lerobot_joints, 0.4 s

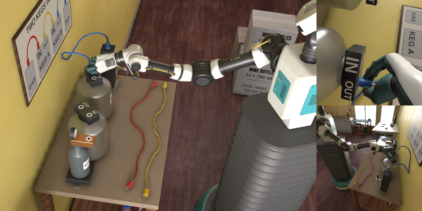R joints 50 21 56 17 -33 -68, 737 -496 1023, 57 -67 -48, 80 59 13, 12, tips 12 32 123, 23 58 125, 8 61 126, -10 43 56, -22 42 51. Torso joints 360. Base. Camera 919 953 2163, -25 -68 -69, -96 28 7
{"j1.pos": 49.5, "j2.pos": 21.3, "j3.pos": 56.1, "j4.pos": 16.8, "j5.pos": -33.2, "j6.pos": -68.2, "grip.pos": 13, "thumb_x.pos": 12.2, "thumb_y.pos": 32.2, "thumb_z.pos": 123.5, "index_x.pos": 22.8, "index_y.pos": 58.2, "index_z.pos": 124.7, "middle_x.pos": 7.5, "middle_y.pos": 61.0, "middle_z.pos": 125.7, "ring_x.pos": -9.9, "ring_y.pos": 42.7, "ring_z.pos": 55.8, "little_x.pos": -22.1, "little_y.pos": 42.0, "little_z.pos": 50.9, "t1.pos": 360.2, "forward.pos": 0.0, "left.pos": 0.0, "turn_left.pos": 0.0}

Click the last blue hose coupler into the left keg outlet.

{"j1.pos": 49.5, "j2.pos": 21.7, "j3.pos": 53.3, "j4.pos": 19.5, "j5.pos": -30.7, "j6.pos": -69.8, "grip.pos": 0, "thumb_x.pos": 20.3, "thumb_y.pos": 60.6, "thumb_z.pos": 112.0, "index_x.pos": 21.1, "index_y.pos": 45.5, "index_z.pos": 119.6, "middle_x.pos": 5.2, "middle_y.pos": 44.0, "middle_z.pos": 117.1, "ring_x.pos": -10.0, "ring_y.pos": 42.7, "ring_z.pos": 55.8, "little_x.pos": -21.4, "little_y.pos": 41.2, "little_z.pos": 51.7, "t1.pos": 359.8, "forward.pos": 0.0, "left.pos": -0.1, "turn_left.pos": 0.0}
